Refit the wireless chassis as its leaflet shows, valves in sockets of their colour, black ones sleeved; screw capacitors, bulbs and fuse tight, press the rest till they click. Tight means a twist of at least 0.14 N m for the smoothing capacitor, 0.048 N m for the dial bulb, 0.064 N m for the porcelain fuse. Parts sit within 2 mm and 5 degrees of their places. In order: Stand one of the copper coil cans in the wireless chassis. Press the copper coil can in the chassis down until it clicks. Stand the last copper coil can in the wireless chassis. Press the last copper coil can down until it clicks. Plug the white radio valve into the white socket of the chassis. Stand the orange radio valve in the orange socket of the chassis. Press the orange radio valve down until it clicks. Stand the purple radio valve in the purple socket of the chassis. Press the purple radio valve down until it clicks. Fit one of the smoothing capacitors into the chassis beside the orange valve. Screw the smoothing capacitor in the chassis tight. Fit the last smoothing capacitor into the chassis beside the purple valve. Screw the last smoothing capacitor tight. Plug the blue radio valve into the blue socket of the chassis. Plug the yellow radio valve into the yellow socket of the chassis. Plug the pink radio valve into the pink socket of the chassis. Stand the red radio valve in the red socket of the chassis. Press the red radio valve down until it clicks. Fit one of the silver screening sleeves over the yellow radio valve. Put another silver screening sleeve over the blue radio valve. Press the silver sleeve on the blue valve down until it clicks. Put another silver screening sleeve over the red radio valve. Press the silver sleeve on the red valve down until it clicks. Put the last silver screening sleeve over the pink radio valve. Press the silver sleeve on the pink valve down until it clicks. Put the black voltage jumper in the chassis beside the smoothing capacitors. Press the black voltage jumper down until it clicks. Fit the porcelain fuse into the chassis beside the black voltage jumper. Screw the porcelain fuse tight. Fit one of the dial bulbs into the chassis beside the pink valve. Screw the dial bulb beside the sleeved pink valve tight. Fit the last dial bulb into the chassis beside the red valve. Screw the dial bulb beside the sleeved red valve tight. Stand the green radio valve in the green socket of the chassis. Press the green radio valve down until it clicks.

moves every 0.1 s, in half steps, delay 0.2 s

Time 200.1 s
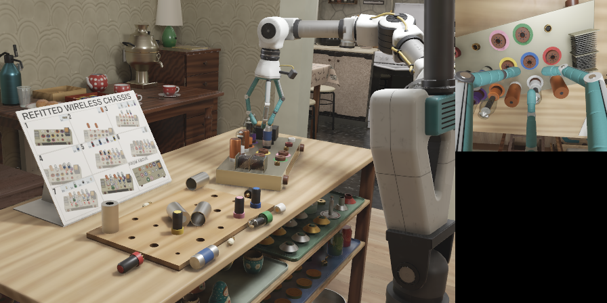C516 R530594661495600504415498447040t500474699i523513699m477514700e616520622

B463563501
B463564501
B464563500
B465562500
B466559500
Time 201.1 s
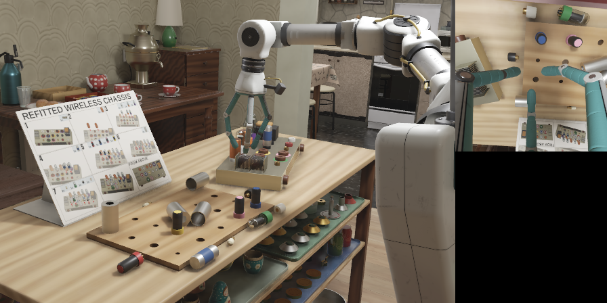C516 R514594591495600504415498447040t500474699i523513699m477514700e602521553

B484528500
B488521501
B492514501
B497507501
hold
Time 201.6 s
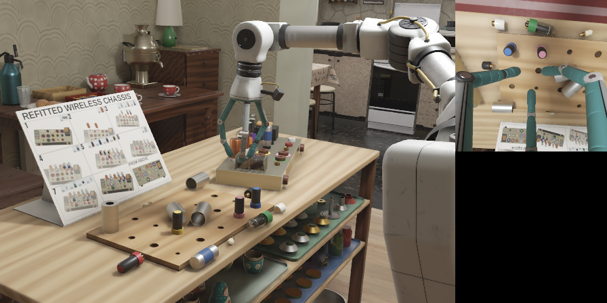C516 R512594574494600504415497447040t500474699i523513699m477514700e598521537

hold
hold
hold
hold
hold
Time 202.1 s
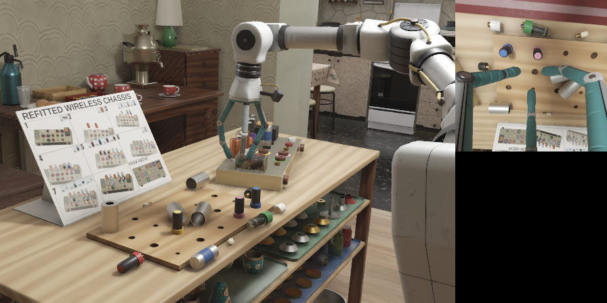C516 R512594573494600504415497447040t500474699i523513699m477514700e596520537

hold
hold
hold
R494494486
R489488471501498499500
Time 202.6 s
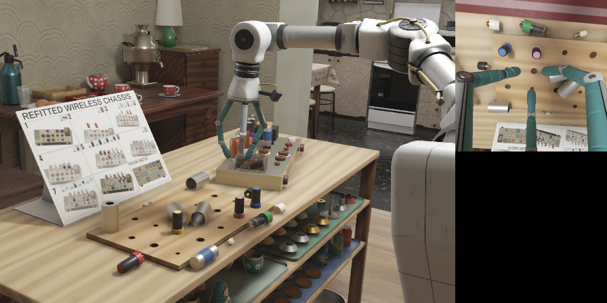C516 R511594572495600504415498447040t500474699i523513699m477514700e595520536

R478490440507496495500
R467500411512490489500t500499500m499500500
R455514379523484480500
R446524357531476471500
R441532345535472464500e406450455
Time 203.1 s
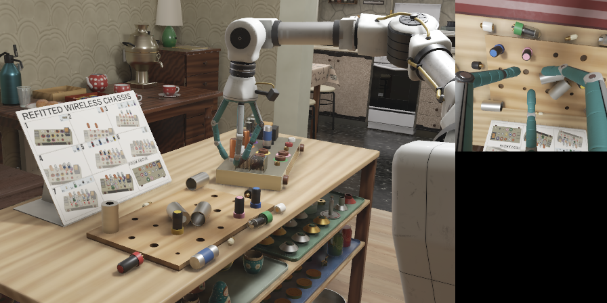C516 R508593560499599510418505443041t500473699i523513699m477514700e592516534

R439538340535470461500i501501500
R441548342535470459500
R445556346535472459500
R447568350533472457500
R451578360530474457500
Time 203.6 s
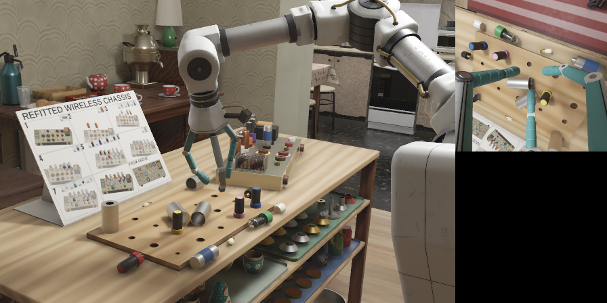C516 R497600530519591536436540434042t500473699i524514699m477514700e562508520

R457582378525480463500
R465580398517486472500
R476568428510492482500
R486556453
R493536475
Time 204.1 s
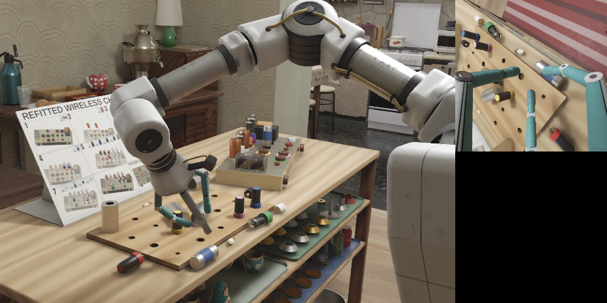C516 R490614507534577554458564435042t500473699i524514699m477514700e534516501

R495520490500498500500
hold
hold
hold
hold
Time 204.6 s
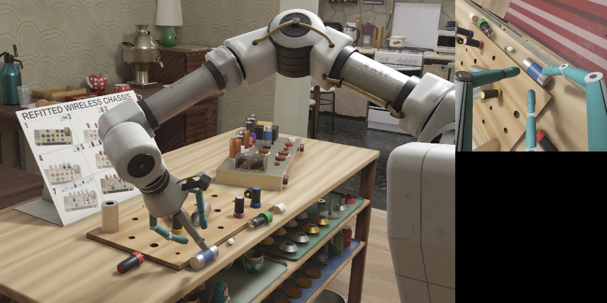C516 R490618504534576555459565435042t500473699i524514699m477514700e531519499

hold
R494504500
R492506500
hold
hold
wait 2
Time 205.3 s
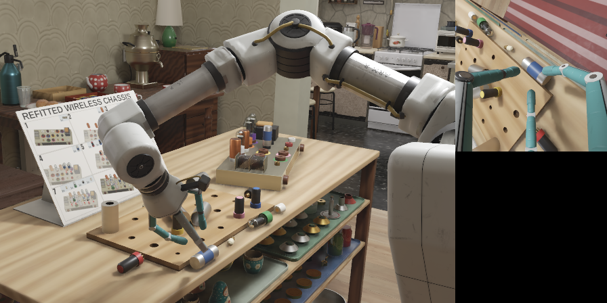C516 R489618504534576555459564435042t500473699i524514699m477514700e530520498

R500522508500502500500t500498500i501501500m498501500
R505538515e511506521
R508552518
R508550518i501500500
R508542510499496499500
R509530505499490499500
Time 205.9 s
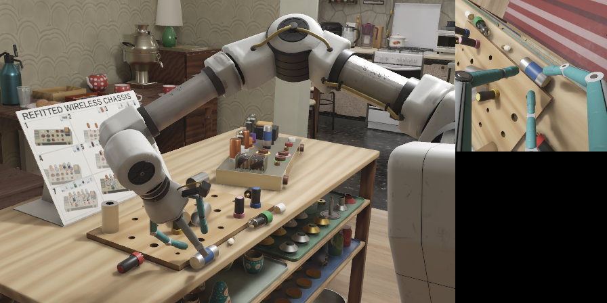C516 R490623506534576554459564436045t500471699i525515699m475515700e530523499

R510520501500482500500
R511512497500476500500
R514512494500472500500
R512516492500470500500e531484531
R515518492500470500500m500502500
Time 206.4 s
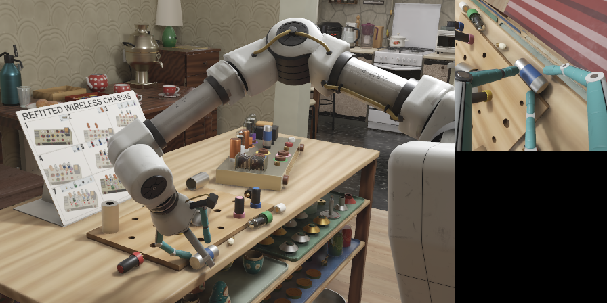C516 R492628507529577557465564432045t500471699i525515699m475513699e531522501

R512518492499470499500e532502539
R507512495m499503500
R503508497m500501500
R500506500501496499500
Rm500499500
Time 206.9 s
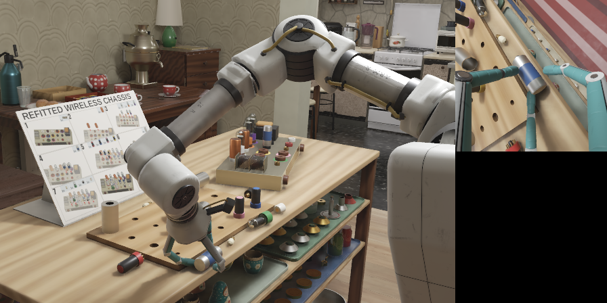C516 R494630506518577562479564426046t500471699i525515699m475515699e534522505

hold
R497502500500500500500
R494502500500504500500
R494502500500512500500
R493502499500514500500t500505500i496497500m505498500
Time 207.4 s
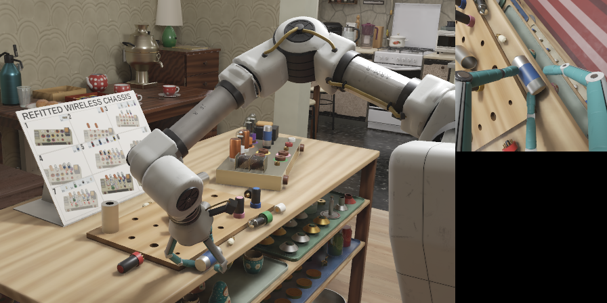C516 R495631506518577562480564426046t500471699i525515699m474515699e534522505

Rt500510500i491495500m509495500
Rt500503499i496498499m504498499
Rt500508498i489494497m511494497
Rm510494497
Rt500508499i488494497m511494497
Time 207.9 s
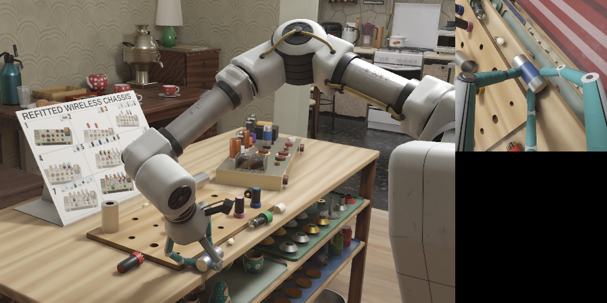C516 R494630506521577561475564428033t500477698i520511699m480511699e533524504

Rt500508498i487493496m512494496
Rt500509498i486493496m514493496
R497502500t500510497i485492495m515493495
R497496500t500511497i483491494m517492494
R497490500t500512497i481491494m518492494
R497486500t500511497i479490493m519492494
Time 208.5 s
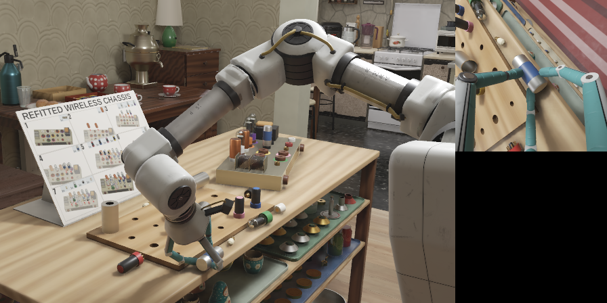C516 R494630506521576561475565428029t500480698i519510699m481510699e533523504

R496478499
R493470496i478490492m520492493
R491460495t500507498i477491492m520493493
R491458492m521494493
R491464492i477492492
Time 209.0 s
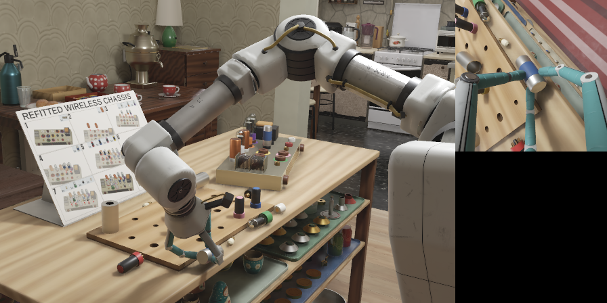C516 R494626506521577561475564428025t500484697i519509699m482508698e535520504

R493478493m521495493
Rt500506498i477493492
Rm522495493
R497502500i477494492
Rm522495493
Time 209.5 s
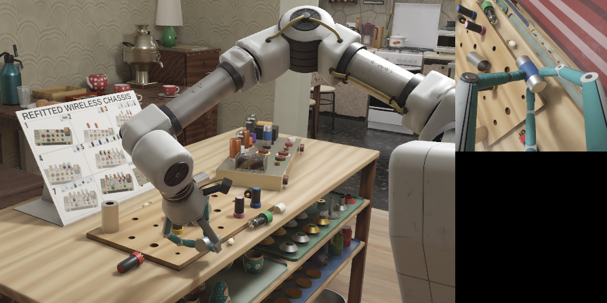C516 R493620504521577561475564428025t500485697i519510699m482509698e535517503

Rt500505499
Rm523495492
Rt500504499
Rm523496493
Ri477494492
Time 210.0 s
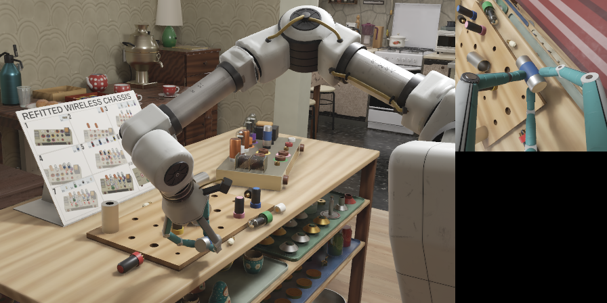C516 R493620504521577561475564428025t500485697i519510699m483510698e535517503

hold
Rt500503499i476495492
Rm523495492
hold
R497500500t500502500m522496493
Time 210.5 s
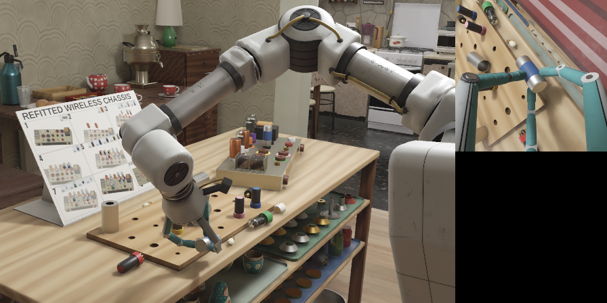C516 R493620504521577561475564428025t500485697i519511699m483510699e535517503

R497486500
R497468500i475495492
R497444500m523496492
R497424500
R497414500t500501500m522497493
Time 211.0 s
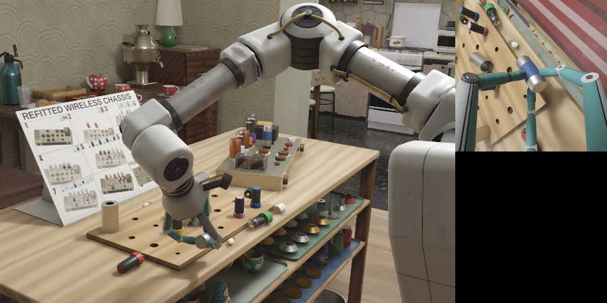C516 R493615504521577561475564427026t500485697i519511699m483510698e537515503

R496416502i475496492
R497430500
R494446500e536462508
R497468500e532468507
Re525480509
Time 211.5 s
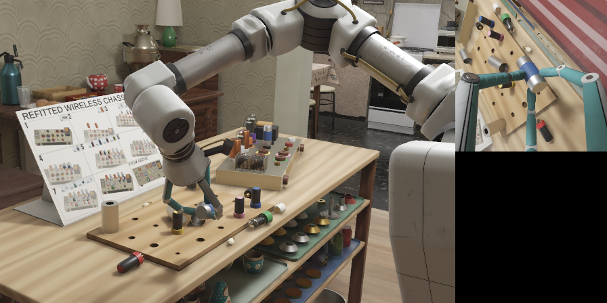C516 R493599504521577561475564427026t500484697i519511699m483511699e542506503

R497496500
hold
hold
hold
B501499500
B504494500
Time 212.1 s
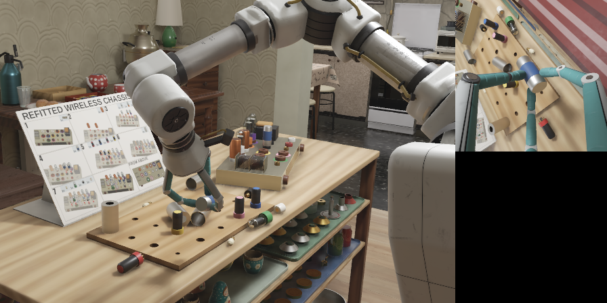C516 R494597504521577561475564428026t500484697i519511699m482511699e543504502

B508486500
B513478500
B517471500
B520465500
B523458500
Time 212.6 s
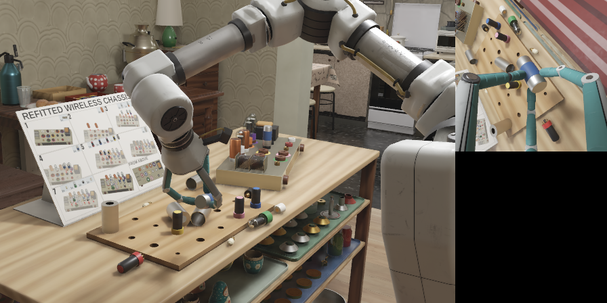C516 R493597511521576561476565428026t500484697i519511699m482511699e546504513

B526453500
B528448500
B531445500
B533442500
B535439500
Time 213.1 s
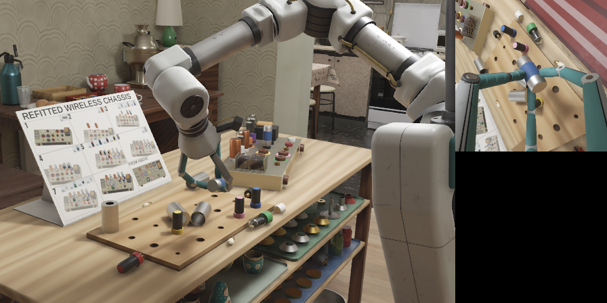C516 R500597538521576561475564428026t500484697i519511699m482511699e553504542

Rt501501500m522496493 B536437500
Rt501501500 B537437500
Rt501501500 B537437500
B536438500
B535439500
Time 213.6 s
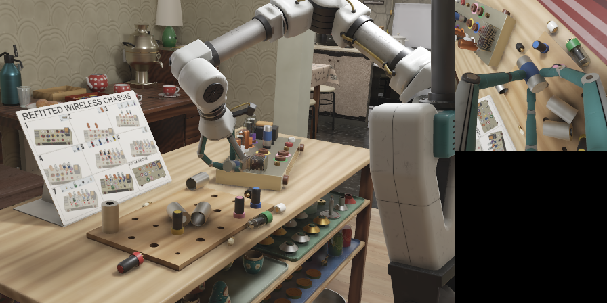C516 R508597576521577561475564427026t500484698i519511699m482510699e561504579

B533442500
R498500496501500501500 B532446500
B529451500
Rt501501500 B526455500
Rt501501500 B522461500
